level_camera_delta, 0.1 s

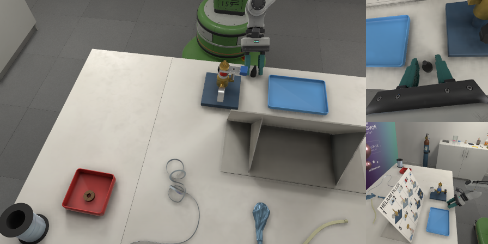R 239 808 758, -1 69 -72, -100 0 2, 38. Base. Camera 829, -3 83 56, 100 3 0

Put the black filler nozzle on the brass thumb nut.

R500500500500500500462 B500500500
